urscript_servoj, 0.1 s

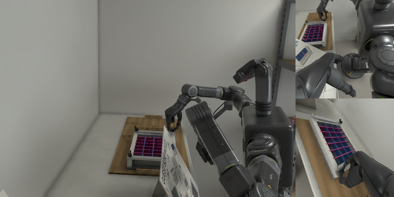R joints 115 77 -97 116 102 -61 -7, 444 -282 97, 1 -1 -100, 71 71 0, 20, tips 15 22 124, 15 71 125, 6 44 66, -10 42 59, -22 41 53. L joints 77 84 -31 131 147 -102 11, 177 262 201, -58 5 -82, -35 89 30, 96, tips 15 12 123, 21 -106 124, 4 -106 125, -13 -107 122, -28 -104 102. Torso joints 210. Base. Camera 201 1240 659, 24 -94 -25, -97 -26 4
servoj([2.0113, 1.3443, -1.7005, 2.0196, 1.7750, -1.0600, -0.1211]) # right
rq_move(201) # right
set_thumb([0.015, 0.022, 0.124]) # right
set_index([0.015, 0.071, 0.125]) # right
set_middle([0.006, 0.044, 0.066]) # right
set_ring([-0.010, 0.042, 0.059]) # right
set_little([-0.022, 0.041, 0.053]) # right
servoj([1.3418, 1.4584, -0.5395, 2.2818, 2.5635, -1.7752, 0.1834]) # left
rq_move(0) # left
set_thumb([0.015, 0.012, 0.123]) # left
set_index([0.021, -0.106, 0.124]) # left
set_middle([0.004, -0.106, 0.125]) # left
set_ring([-0.013, -0.107, 0.122]) # left
set_little([-0.028, -0.104, 0.102]) # left
set_torso([0.210])
set_base([0.000, 0.000, 0.0000])

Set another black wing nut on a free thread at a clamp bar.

servoj([2.0186, 1.3404, -1.6902, 2.0130, 1.7843, -1.0746, -0.1220]) # right
rq_move(240) # right
set_thumb([0.016, 0.029, 0.123]) # right
set_index([0.016, 0.064, 0.124]) # right
set_middle([0.006, 0.045, 0.065]) # right
set_ring([-0.010, 0.043, 0.058]) # right
set_little([-0.021, 0.041, 0.052]) # right
set_base([0.000, 0.000, -0.0003])
